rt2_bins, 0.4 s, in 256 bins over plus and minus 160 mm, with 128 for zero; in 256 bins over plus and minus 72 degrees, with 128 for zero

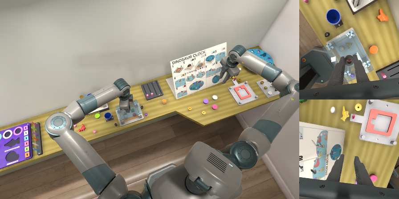R 536 -556 962, 0 1 -100, -100 2 0, 31. L 595 94 958, 0 0 -100, 91 -41 0, 25. Base. Camera 61 143 2041, 44 -16 -88, -40 -92 -3

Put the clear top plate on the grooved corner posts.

0 123 51 124 128 128 129 193 128 128 128 128 128 128 255 128 128 128
